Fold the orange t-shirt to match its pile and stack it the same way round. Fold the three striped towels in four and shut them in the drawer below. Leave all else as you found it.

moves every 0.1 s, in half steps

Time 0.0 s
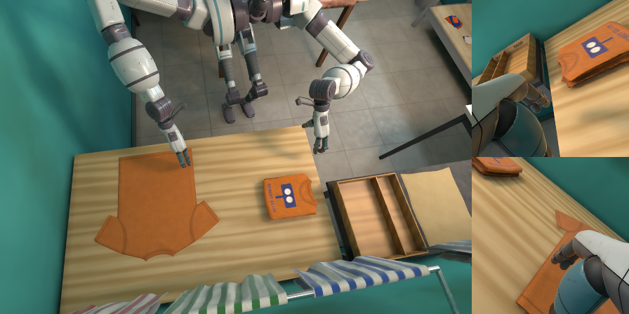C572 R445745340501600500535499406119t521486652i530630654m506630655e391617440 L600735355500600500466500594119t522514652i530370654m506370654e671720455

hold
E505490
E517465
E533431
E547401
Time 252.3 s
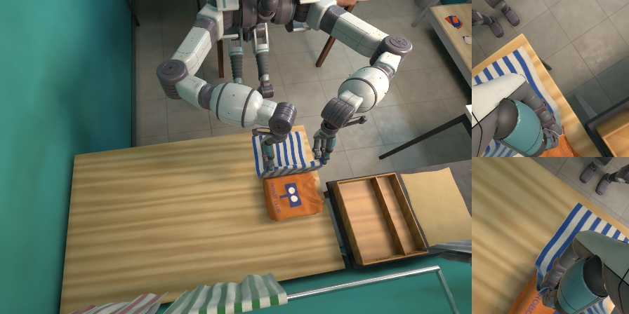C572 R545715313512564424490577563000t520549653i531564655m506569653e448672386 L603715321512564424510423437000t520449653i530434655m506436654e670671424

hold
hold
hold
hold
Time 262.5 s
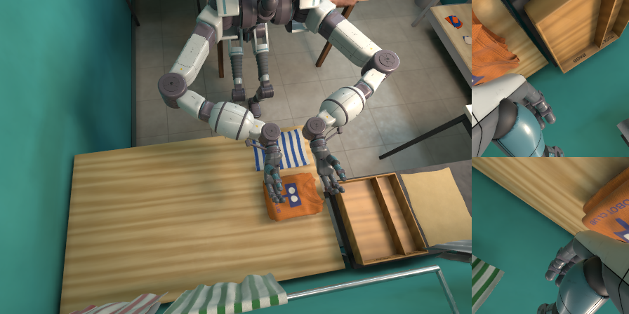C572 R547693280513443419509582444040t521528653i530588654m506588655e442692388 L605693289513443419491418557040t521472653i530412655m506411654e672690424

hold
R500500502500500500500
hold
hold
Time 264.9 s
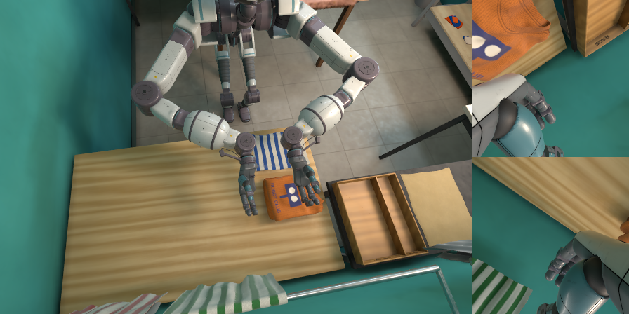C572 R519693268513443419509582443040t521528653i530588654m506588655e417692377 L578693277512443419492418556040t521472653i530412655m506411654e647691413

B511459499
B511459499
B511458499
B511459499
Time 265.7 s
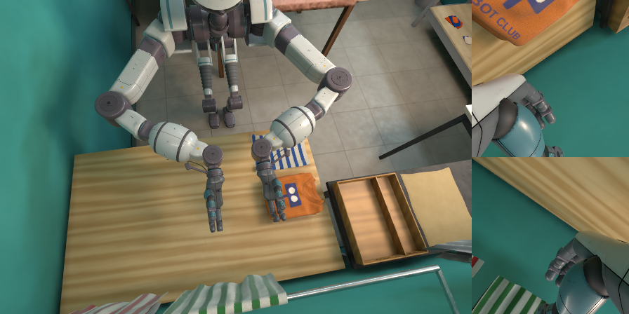C572 R487693254512443419508582443040t521528653i530588654m506588655e385692364 L545693263512443419492418557040t521472654i530412655m506411654e616691398

B509466500
B508469500
B508472500
B507476499
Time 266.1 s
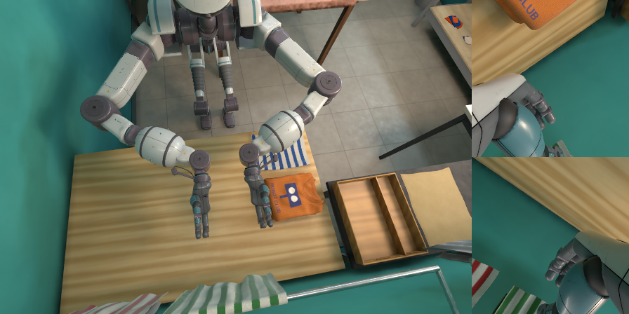C572 R475693249512443419508582443040t521528653i530588654m506588655e373692359 L534693258512443419492418557040t521472653i530412655m506411654e603691393

B506479499
R502500500 B504483499
B503488500
B502492500
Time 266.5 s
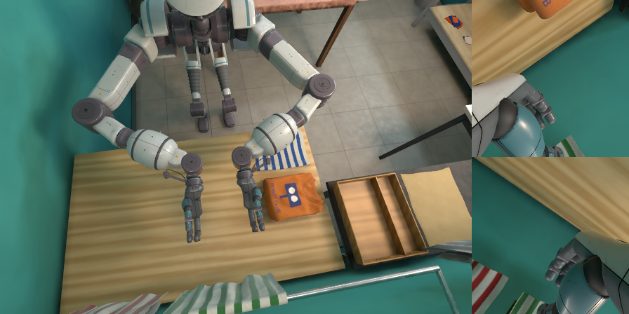C572 R469693246512443419508582443040t521528653i530588654m506588655e366692356 L527693255512443419492418557040t521472654i530412655m506411654e596691390

hold
hold
hold
hold
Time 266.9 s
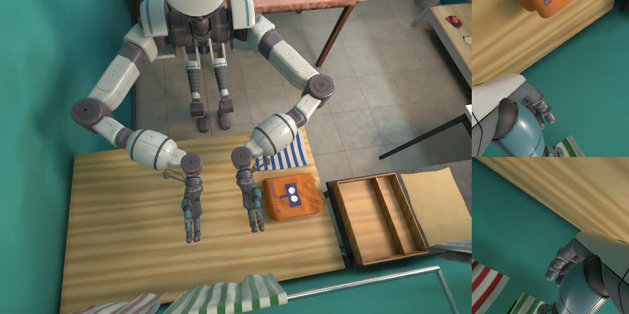C572 R469693246512443419508582443040t521528653i530588654m506588655e365692356 L527693255512443419492418557040t521472653i530412655m506411654e596691389

hold
hold
R501498490498500500500 L499498490498500500500
R503494478496500499500 L497496477496500499500
R505490466494500499500 L497494465492500499500
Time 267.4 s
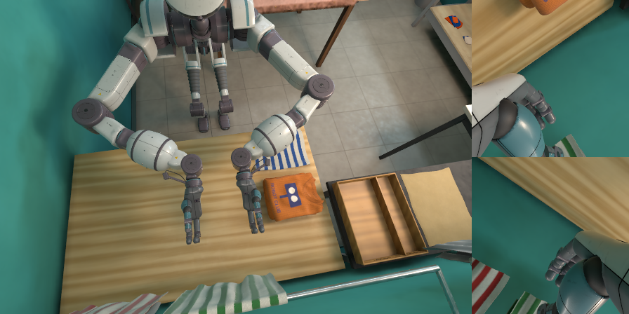C572 R469692245512442420508581442040t521528653i530588654m506588655e366692355 L527692253512442420492419558040t521472654i530412655m506411654e594691388

R506490460492500499500 L496494459492498499500
R506490458490498499500 L496492457492498499500
R506490458490498499500 L496490459490500499500
R506488458492500499500 L498490459490500499500
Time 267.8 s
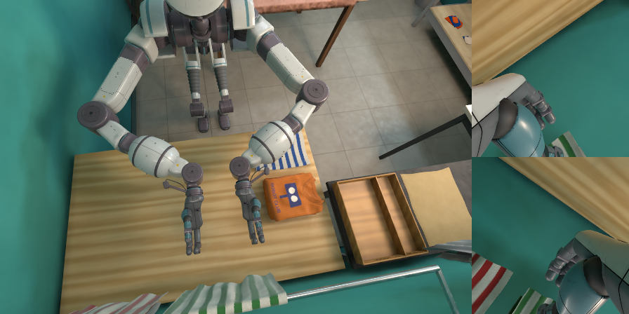C572 R470690236512437424510577437040t521528653i530588654m506588655e371694353 L526690245512437423491423563040t521472653i530412655m506411654e589693384

R508488459492500499500 L500490458490500499500
R506486458490500499500 L500490458492498499500e469500479
R506488458490498499500e528500490 L502490458492498497500
R506486458492498499500 L502486458492500497500
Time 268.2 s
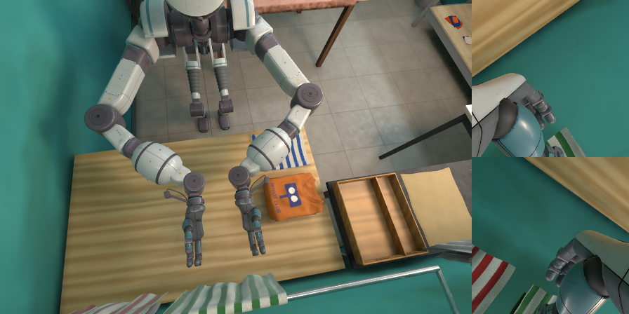C572 R472687228511432428511573432040t521528653i530588654m506588655e377695351 L526688236512432428489427567040t521472653i530412655m506411654e583694380

R506486458494500499500 L506488458492500499500
R506486460496500499500 L506488460
R506486460 L506488460
R504484460 L506486460
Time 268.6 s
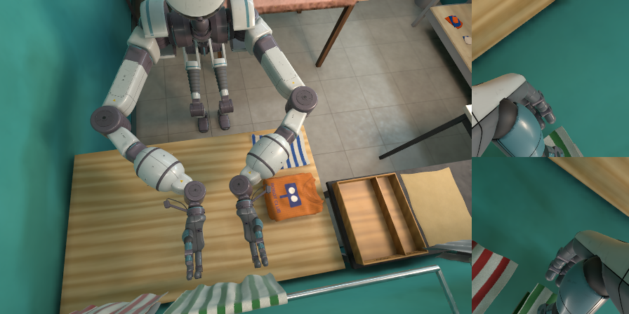C572 R473684220511429430511570430040t521528653i530588654m506588655e383695349 L528685228511429431489430570040t521472654i530412655m506411654e577695376

R506484460 L504484460
R506484460 L508482461
R508480461 L505480462
R505474466 L507476469e477478489
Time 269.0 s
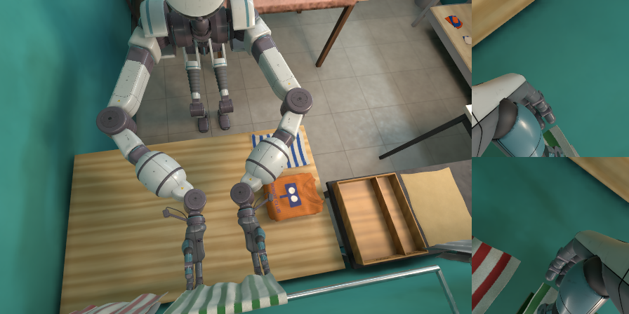C572 R474680212511429430511570430040t521528653i530588654m506588655e390693348 L529682220511429431489430570040t521472654i530412655m506411654e571693373

R504470474 L503470476
R500470486 L504468486
R503474494 L501476494
R502484498 L500486498
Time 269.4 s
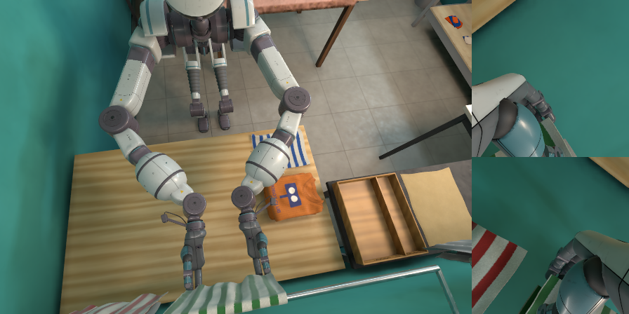C572 R474675208511429430511571430040t521528653i530588654m506588655e393691347 L529676217511429430489430570040t521472654i530412655m506411654e568689372

hold
hold
hold
R498502500t500504500i500497500m500496500 L500502500t500494500i500503500m500503500
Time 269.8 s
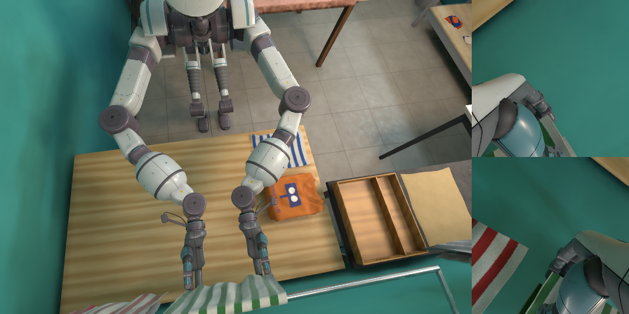C572 R475674208511429430511571430040t521528653i530588654m506588655e393690347 L529676217511429430489429570040t521472654i530412655m506411654e568689372

R500504500t500505500i500496500m500495500 L500504498t500493500i500505500m500504500
R500506500t500505500i500496500m500495500 L500506498t500493500i500505500m500504500
R500506498t500504500i500496500m500495500 Lt500495500i500505500m500504500
R500506498t500504500i500496500m500495500 L500504500t500495500i500505500m500504500
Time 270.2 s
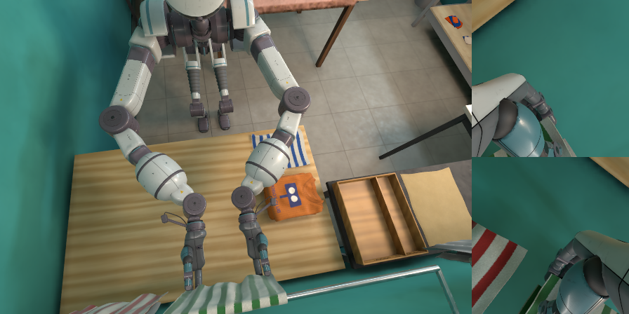C572 R475675208511429430511571430028t521534653i530583654m506582655e393691347 L529676216511429430489429570026t521464654i530418655m506417654e568689372

R500504498i500496500m500495500 L500504500t500495500i500505500m500504500
R500506500t500504500i500496500m500495500 L500506498t500495500i500505500m500504500
Rt500504500i500496500m500495500 L500506498t500495500i500505500m500504500
R500506498t500504500i500496500m500495500 L500506498t500495500i500505500m500504500
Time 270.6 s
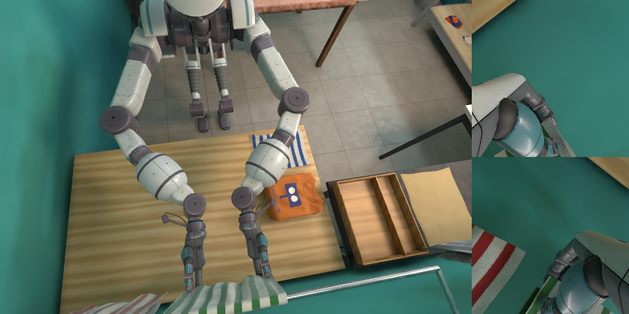C572 R475676208511429430511571430018t522538653i530578654m506575655e394691347 L529677216511429430489429570014t522458654i530424655m506422654e568690371

R500504498t500504500i500495500m500495500 L500506500t500495500i500505500m500504500
R500506500t500504500i500495500m500495500 L500506500t500495500i500505500m500504501
R498504500t500504500i500495500m500494500 L500506500t500495500i500506500m500504501
R498504498t500504500i500495500m500494500e502496500 L500506498t500495500i500506500m500505500
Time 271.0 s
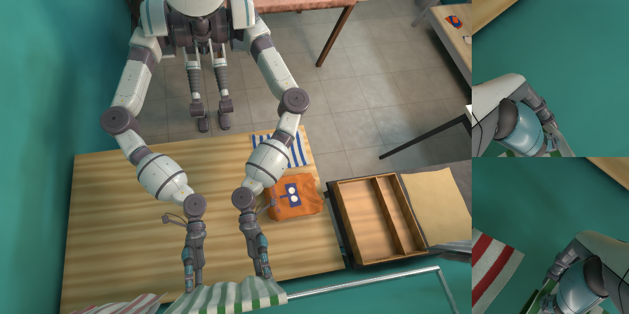C572 R475677207511429430511571430007t522543653i530572655m506569655e394692347 L529678216511429430489429570003t522452654i530431655m506427655e568691371

R500504498t500504500i500495500m500495500e502494500 Lt500495500i500506500m500506500
Rt500504500i500495500m500494500 Lt500494499i500506499m500506499
Rt499504500i500495500m500494500 L500502500t500493499i500507499m500506500
Rt499504500i500495500 Lt500496499i500505499m500506500
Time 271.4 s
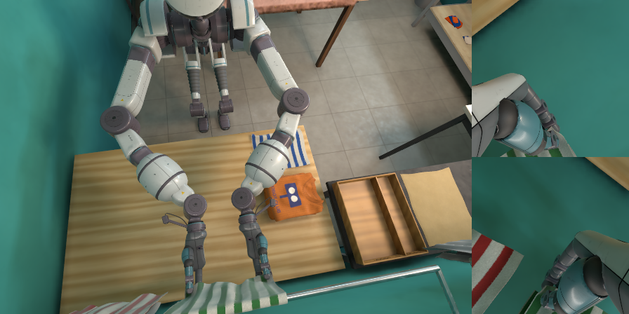C572 R475677207511429430511571430000t521547654i530567655m506562655e394691347 L529679216511429430489429570000t521451655i530433656m506434655e567691371

Rt500505500i500494500 Lt500497499i500503499m500505500
Rt500507500i500494499 Lt501493498i499507498m500502499
Rt500504499i500497499m500498499 Lt501485496i499510497m500502498
Rt501511496i499492497m500496497 Lt502479493i499513495m500504497
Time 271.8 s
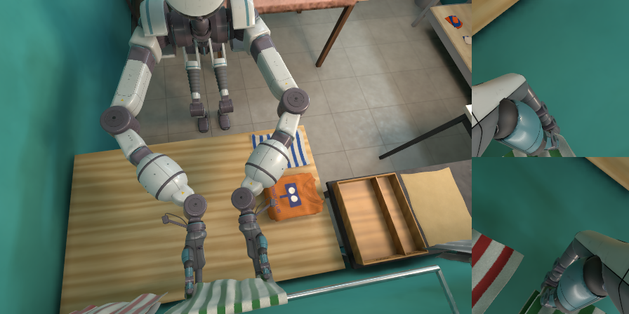C572 R475677207511429430511571430000t521547655i530565656m506562656e394691347 L529679216511429430489429570000t520452655i530436655m506436654e567691371

Rt502517494i499487495m500494496 Lt503477492i499515494m501505497
Rt502521492i499485494m501493496
R500500502t502521493
R500500502
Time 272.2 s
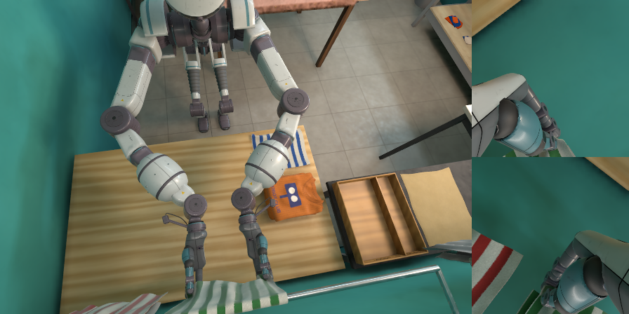C572 R475677207511429430511571430000t521548654i530564655m506561655e394691347 L530679216512429430489429570000t517452654i530441654m506436654e567691371

hold
hold
hold
L500502500
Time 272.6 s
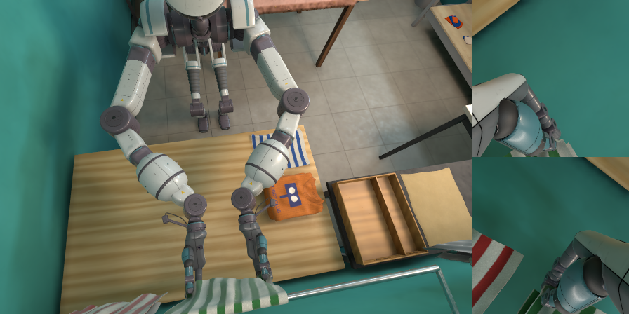C572 R475677207511429430511571430000t521548654i530564655m506561655e394691347 L529679216511429430489429570000t516452654i530442653m506435654e567691371

hold
Lt507477493
Lm500506497
hold
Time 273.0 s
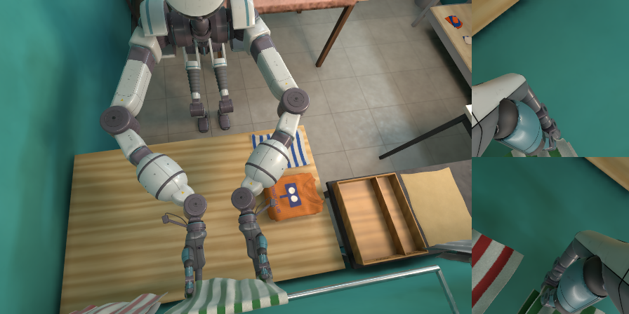C572 R475677207511429430511571430000t521548654i530564655m506561655e394691347 L529679216511429430489429570000t515451654i530442653m506435655e567691371

hold
hold
hold
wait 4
R499488510504500501500 L499488510504500501500
